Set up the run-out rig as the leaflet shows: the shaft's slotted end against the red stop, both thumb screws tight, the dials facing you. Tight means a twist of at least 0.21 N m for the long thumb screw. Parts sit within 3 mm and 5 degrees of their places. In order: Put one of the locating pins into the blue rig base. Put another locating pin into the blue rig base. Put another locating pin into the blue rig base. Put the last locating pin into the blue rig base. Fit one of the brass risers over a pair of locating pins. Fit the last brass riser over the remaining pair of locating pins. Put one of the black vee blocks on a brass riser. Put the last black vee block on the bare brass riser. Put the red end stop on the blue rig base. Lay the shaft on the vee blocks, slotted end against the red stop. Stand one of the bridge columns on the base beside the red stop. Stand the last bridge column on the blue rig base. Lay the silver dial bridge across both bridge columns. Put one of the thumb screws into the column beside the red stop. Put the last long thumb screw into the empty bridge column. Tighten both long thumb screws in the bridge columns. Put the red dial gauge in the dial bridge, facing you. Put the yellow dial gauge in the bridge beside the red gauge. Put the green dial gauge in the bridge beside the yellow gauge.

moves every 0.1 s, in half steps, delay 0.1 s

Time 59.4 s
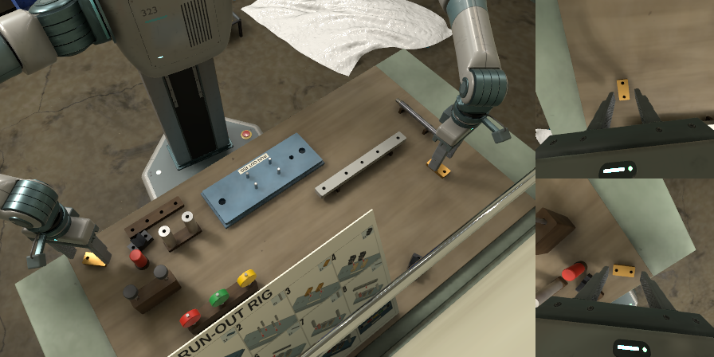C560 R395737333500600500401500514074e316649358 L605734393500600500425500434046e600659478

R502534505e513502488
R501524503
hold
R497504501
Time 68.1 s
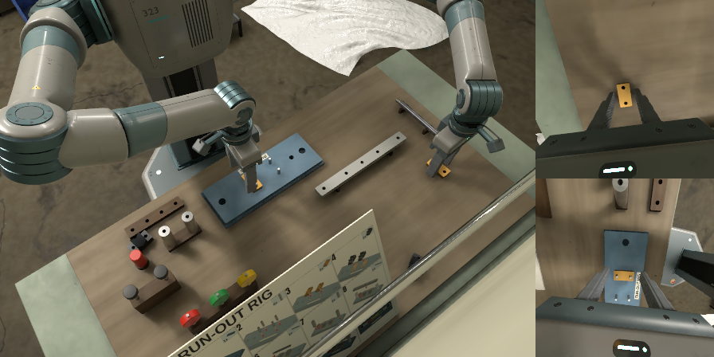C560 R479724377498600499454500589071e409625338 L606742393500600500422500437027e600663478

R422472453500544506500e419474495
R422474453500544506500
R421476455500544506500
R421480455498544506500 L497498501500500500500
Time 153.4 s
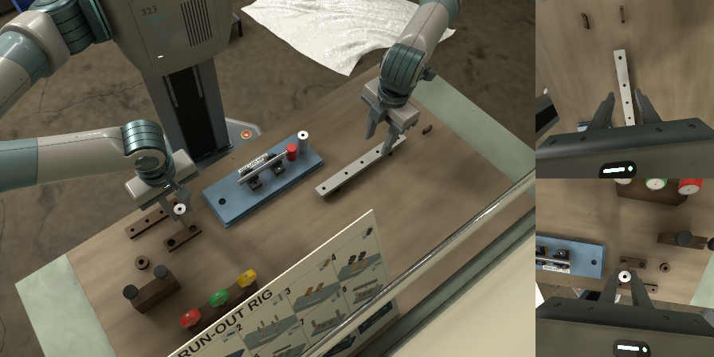C560 R453717355504600502420505441026e369634334 L561725397500600500559500419047e599665473

R577490572505500491500e582490493 L461516474
R564494561505500493500e570498495 L479518488
R544508542504500495500e549508495
R523520524 Le498500495
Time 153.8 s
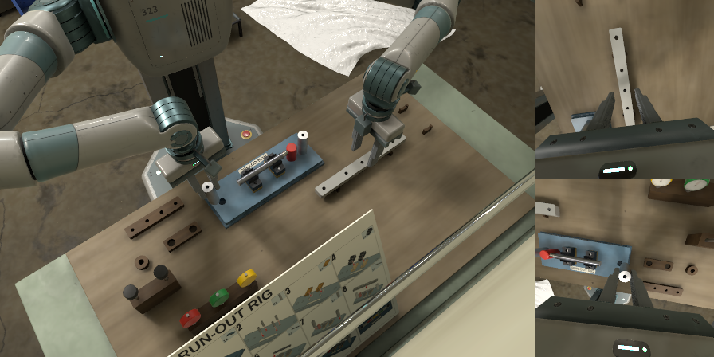C560 R466716367508600505420509441026e383633333 L556729394500600500559500419047e598667468

R509524510
R500520504 L497498501
R497512501
hold
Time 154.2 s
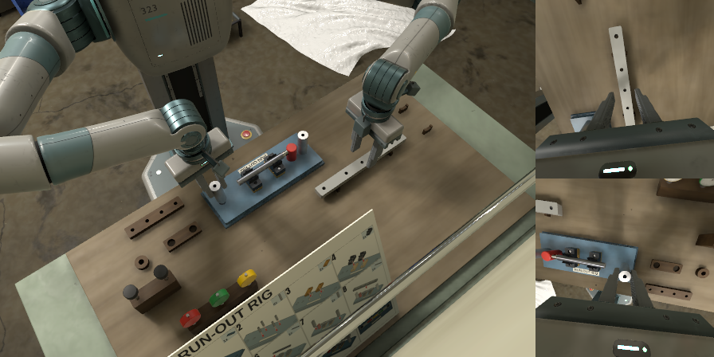C560 R467721368508599506420510441026e385635332 L556729394500600500559500419047e598667468

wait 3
R497498501
R497500501
R497504503
R499508504
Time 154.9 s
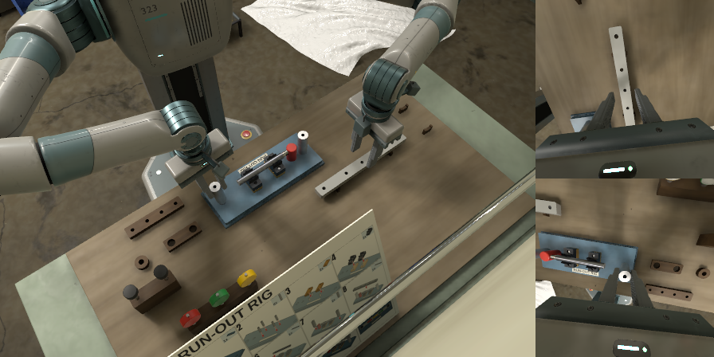C560 R467721368508599506420510441026e385635332 L556729394500600500559500419047e598667468

R497506503
R496504500
R493500497
R491500496
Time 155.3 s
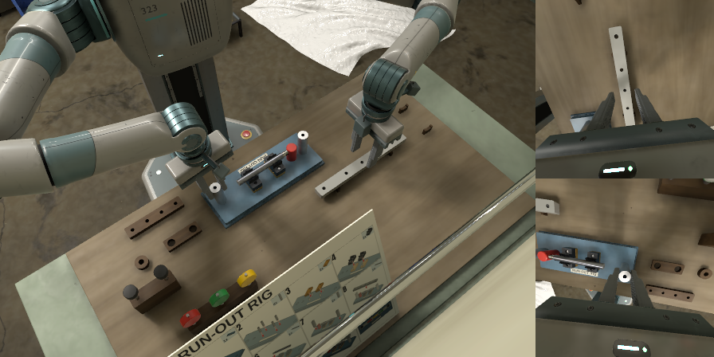C560 R467723368508599506420510441026e385636332 L556729394500600500559500419047e598667468

R493500497
R496502499496500505500
R499504502493500508500
R501506503491500512500
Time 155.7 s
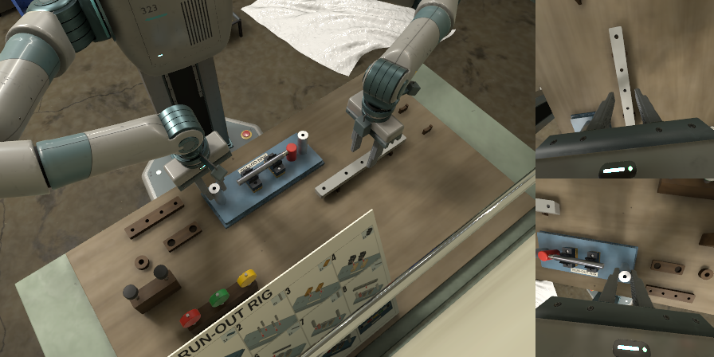C560 R467723368509599506420511441026e385637332 L556729394500600500559500419047e598667468

R501506503491500512500
R501504503492500510500
R501504503493502508500
R501504503
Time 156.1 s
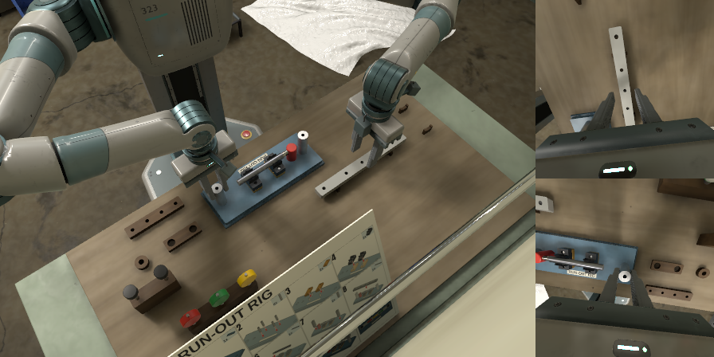C560 R468725368502600502419503441026e392635333 L556729394500600500559500419047e598667468

R499504502497500503500
R499504502
hold
hold
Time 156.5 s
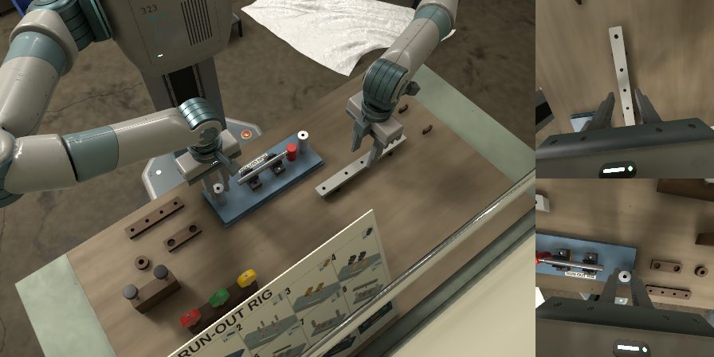C560 R468725369500600500419500441026e395635333 L556729394500600500559500419047e598667468

R497502501500500500500
hold
hold
R497498501
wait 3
R497496501
hold
hold
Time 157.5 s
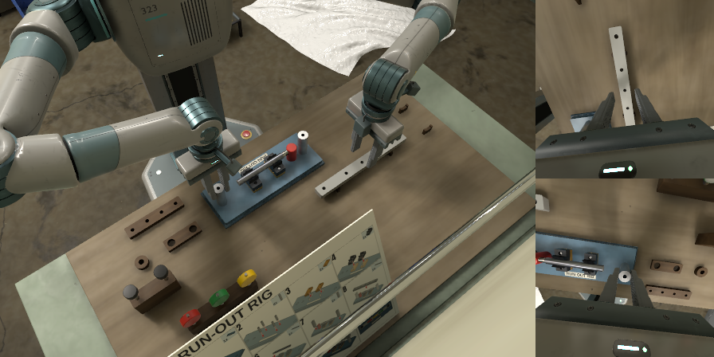C560 R468725369500600500419500441026e395635333 L556729394500600500559500419047e598667468

hold
R497498501500500500515 L499510502
L500524500
R497490501 L502538501
R497478501 L500542500
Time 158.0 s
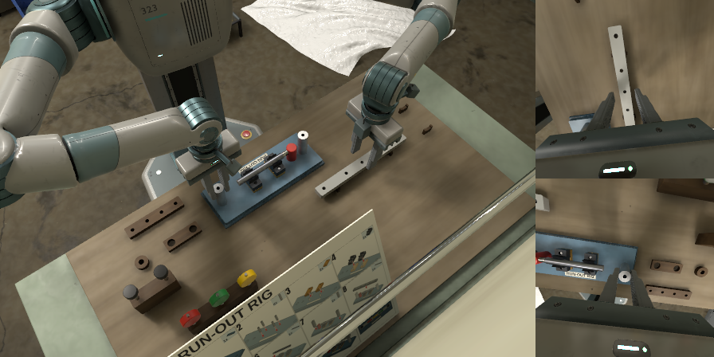C560 R468725369500600500419500441026e394635333 L556733394500600500559500419047e598669468

R496458499 L499538502
R492444493 L497528501
R481446467 L497516501
R467456440 L497504501500500500471
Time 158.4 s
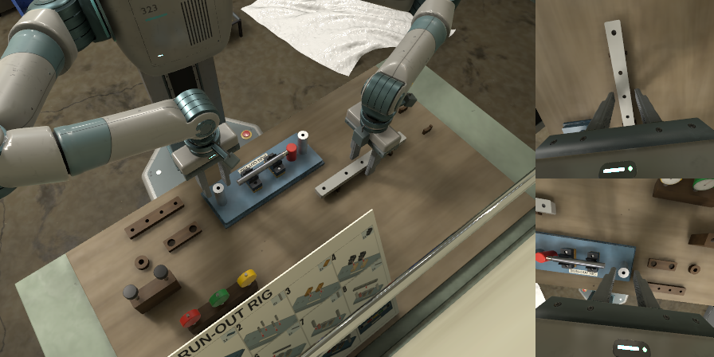C560 R467716367500600500419500441041e391630334 L556739394499600500559500419047e597672468

R453468416e422496502
R446474400500500500505e417498505
R444478395
R442478394
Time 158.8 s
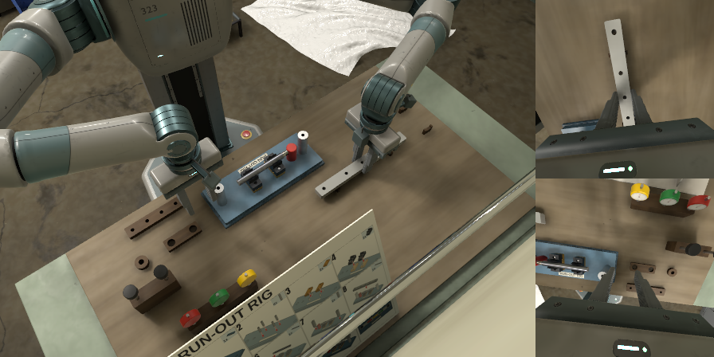C560 R459711349501600500419501441046e376630334 L556739394499600500559500419028e597672469

R442478394
R444478395
R446480400e454506508
R450482406e463504507
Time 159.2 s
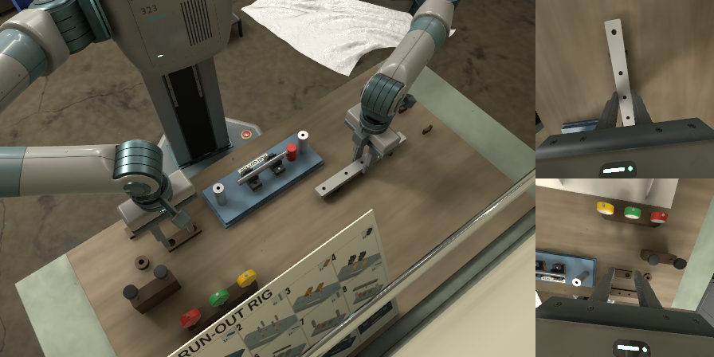C560 R448708330501600501419501441046e363632336 L556739394499600500559500419028e597672469

R457486422e474504505
R466494438
R478504462
R488512480
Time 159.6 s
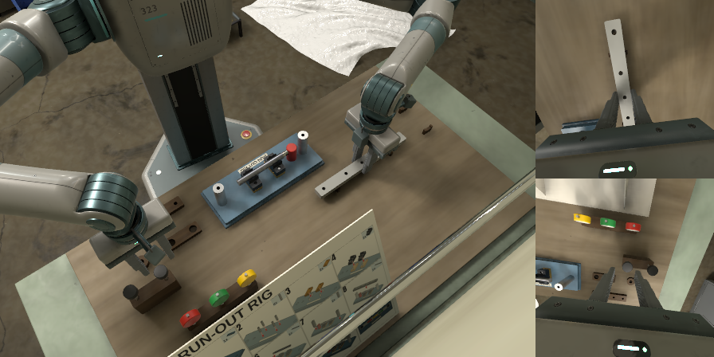C560 R442707317500600501419501441046e359633337 L556739394499600500559500419028e597672469

R496510494
hold
hold
hold
hold
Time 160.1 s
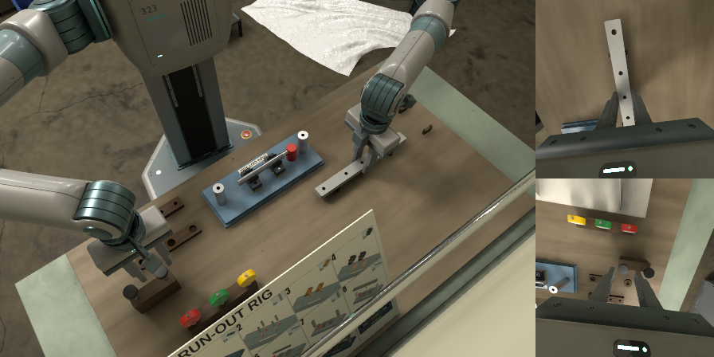C560 R442708317500600500419500441046e359634337 L556739394499600500559500419028e597672469

hold
hold
R500498504 L499496502
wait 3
L499486502
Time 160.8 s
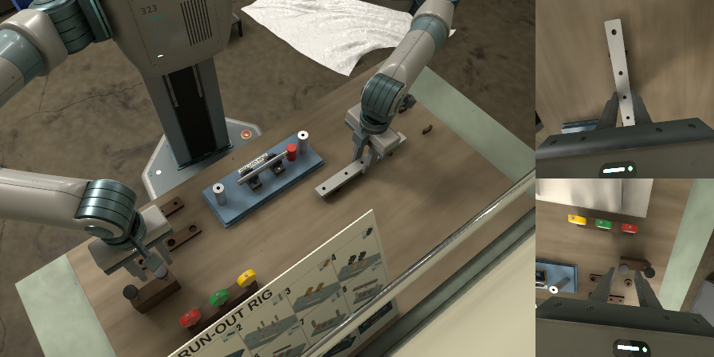C560 R442708317500600500419500441046e359634337 L556739394499600500559500419028e597672469

L495474502
L481460499
L460454498
L432448493
